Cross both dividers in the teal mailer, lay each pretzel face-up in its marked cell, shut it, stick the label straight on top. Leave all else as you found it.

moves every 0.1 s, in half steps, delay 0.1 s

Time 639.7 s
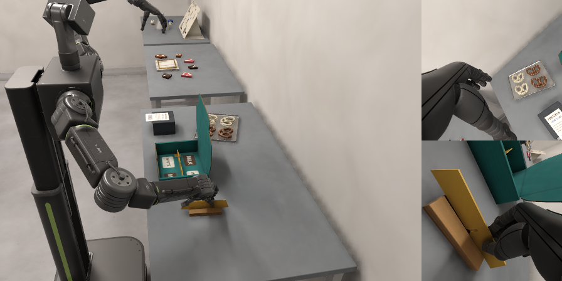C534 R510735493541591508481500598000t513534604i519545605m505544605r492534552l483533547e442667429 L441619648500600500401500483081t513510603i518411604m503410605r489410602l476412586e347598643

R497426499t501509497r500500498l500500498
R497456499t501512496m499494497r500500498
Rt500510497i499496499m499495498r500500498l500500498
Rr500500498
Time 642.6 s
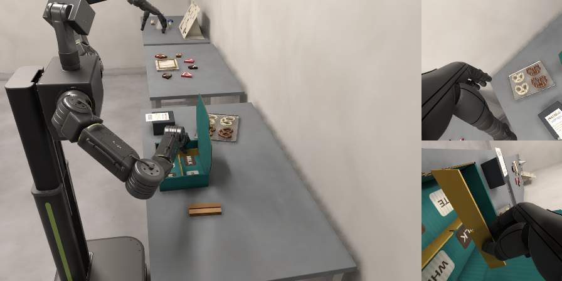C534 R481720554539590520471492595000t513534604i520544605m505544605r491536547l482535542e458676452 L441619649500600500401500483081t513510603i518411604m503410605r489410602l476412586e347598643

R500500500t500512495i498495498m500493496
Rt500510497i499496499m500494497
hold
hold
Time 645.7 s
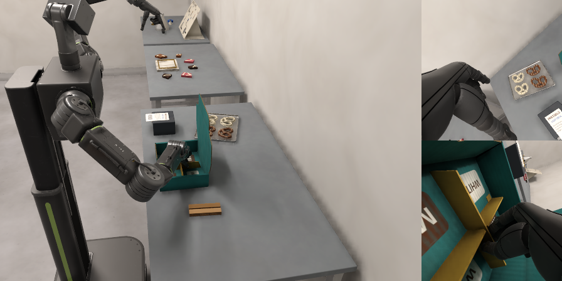C534 R482739557538591517472493596000t513533604i520545605m506544605r491536547l482535542e456684457 L441619649500600500401500483061t513511603i513412604m505463567r491467561l483468560e347598643

Rt501508497i499497499m499496498 L502504496502502499500t500498501i500503501r500500498l500500497
Rt500503499i500499499m500499499 L523530489504514495500t500492501i500508501l500500498
R499498498t500499500i500501500m500501500 L547562482508528493500t500489501i500512501
Rt500499500i500501500m500501500 L566590478510540489500t500488501i500511500
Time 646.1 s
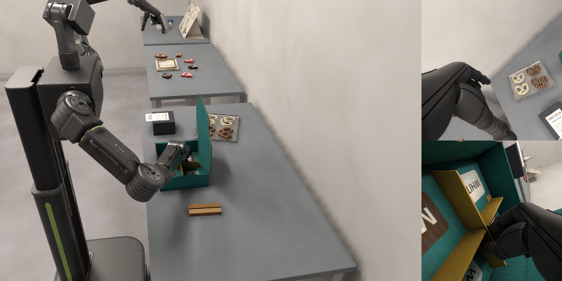C534 R482739556538591517472493596000t513533604i520545605m505544605r491536547l482535542e456684457 L442620648500600501401501485057t513509604i513416605m505464563r491466556l482468551e348599644

R500492500t500498500i500502500m500502500 L571604479514548487500e545550557
R500464496501502502500t500498500i500503500m500502500e507480489 L570610480514554487500i500506499e549560560
R500432484503508505500t500494500i500506500m500507500r500499501l500499501 L563612481515558486500t500497498i500510499
R505414453507524517500t500495500l501498502 L558614485516560488500t500493499i500511500
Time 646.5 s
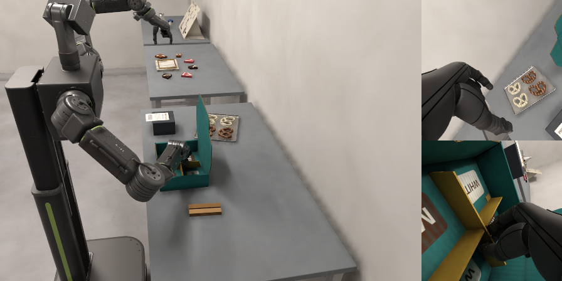C534 R482738557538591517472493596003t513531605i520547605m506546605r491536547l482535542e457683457 L453636646507600506401506510038t513496605i513428606m505464562r491466556l482467550e354606653

R509414421510540529500r500498505l500499503 L556616486516560488500t500490500i500511500
R515422394512552540500r500499504l501498504 L556618488517558490500t500489500i500504500
R516428381512556544500l500499505 L554620489516554491500t500489500i500504500e565596543
R519434378512556548500r500500502 L554620489516550491500t500497499i500505499e566616538
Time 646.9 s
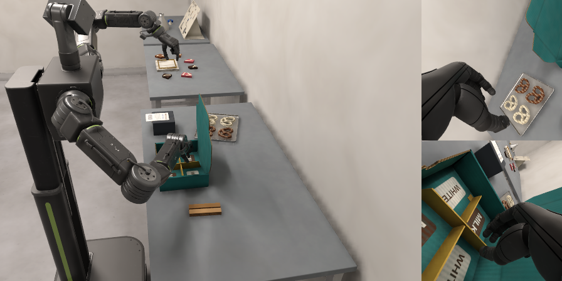C534 R483725547529594516491487599013t513526605i520552605m506552605r491534551l482534545e454677446 L463654644515598511410509542023t513488605i513440605m505464562r491466556l482467550e364620662

R518436376515552549500r500500502 L549614492514546492500t501485497i502520495m500500498r500500498l501500498e569650531
R520438375515544549500l501500502 L534582494510532494500t499498500i499501500m500499500r501500500l501500500e555632519
R520438372519540549500r500500502 L517546497t501489498i501508498m500500499r500500499e534586506
R522438371521534548500 Lt499504501i498490502m500500501r500500501l500500501e514536501
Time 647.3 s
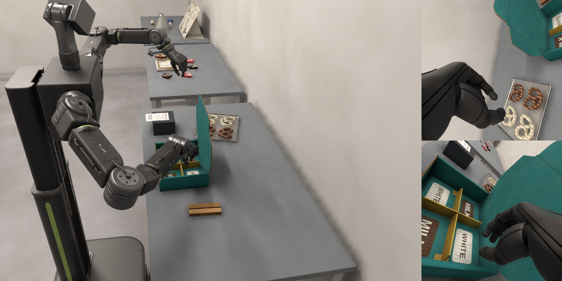C534 R486715527508598517524481595014t513526605i520552605m506552605r491534553l482533549e445668431 L472673643523596513425509565006t513476603i514452603m505464561r492466555l482467549e374641668

R523442377523530542500r500500502 L498502497
R517456411517520529500 Li499492502
hold
R504490484504504507500
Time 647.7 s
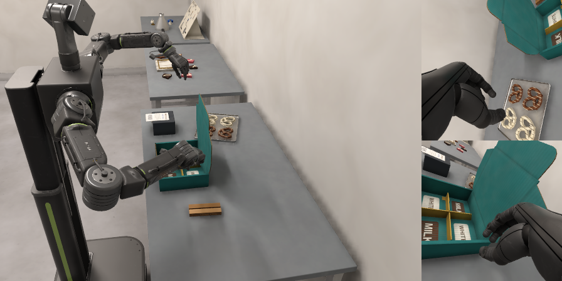C534 R489705508489595528544479587014t513526605i520552605m506552605r492534555l482533550e435659422 L473675643524596514426508567013t513479604i513443605m505464562r492466555l482467550e375645668

hold
hold
hold
hold
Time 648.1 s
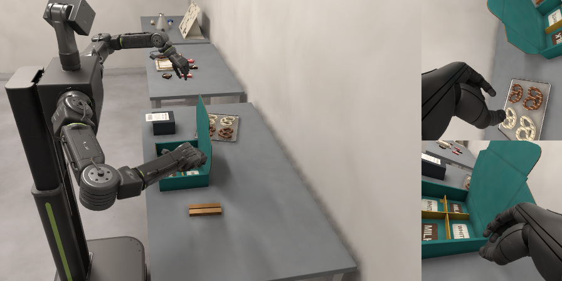C534 R490704507486594530547479586014t513526605i520552605m506552605r492534556l482533550e434659421 L473675643524596514426508567015t512480604i513442606m505464562r492466556l482467550e375645668

hold
R496500498 L495498499
L495496499
R495500499
L495498499
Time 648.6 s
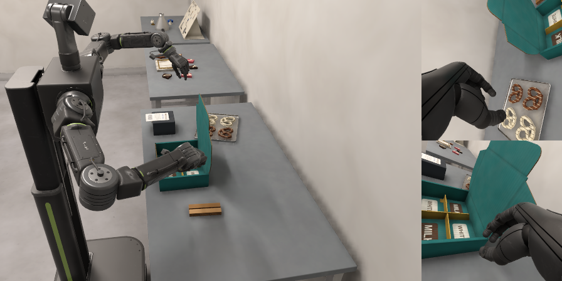C534 R490704506486594530547479586014t513526605i520552605m506552605r492534556l482533550e434659421 L473675643524596514426508567015t512480604i513442606m505464562r492466556l482467550e375644668

L495498499
hold
hold
B500502497
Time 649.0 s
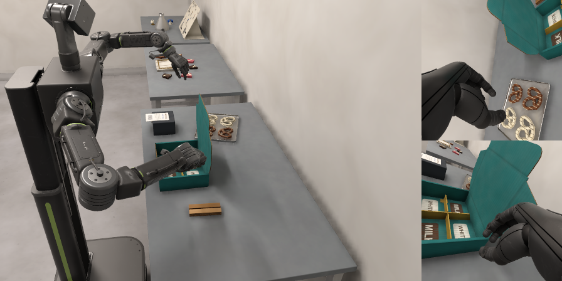C534 R489704506486594530546479586014t513526605i520552605m506552605r492534556l482533550e434659421 L473674643524596514426508567015t512480604i513442606m505464562r492466556l482467550e375643668

B500510487
B500523472
B500537455
B501548442
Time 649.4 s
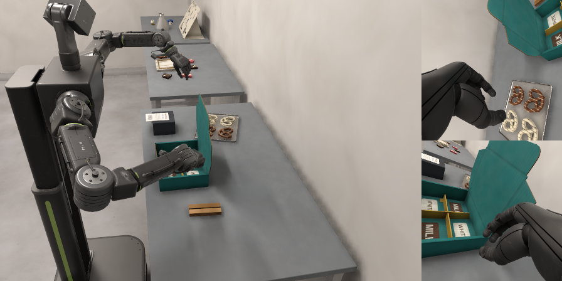C534 R488705505487594531550479584014t513526605i520552605m506552605r492534556l482533550e429659423 L476674641524596514429508570015t512480604i513442606m505464562r492466556l482467550e379643672

B502554433
B502557429
B502556430
B501551436
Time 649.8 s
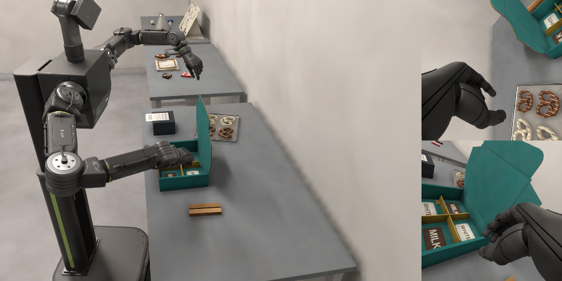C534 R479704507492594532562479576014t513526605i520552605m506552605r492534556l482533550e405659435 L489674644526596509441509580015t512480604i513442606m505464562r492466556l482467550e401643689

B501542447
B500531462
B500517479
hold
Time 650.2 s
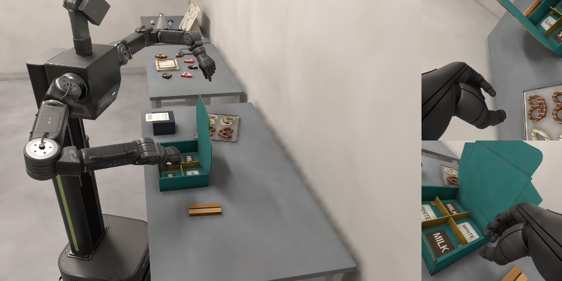C534 R470704509498594533575480563014t513526605i520552605m506552605r492534556l482533550e386659450 L505675642527596504456509590015t512480604i513442606m505464562r492466556l482467550e423643701

hold
hold
hold
hold
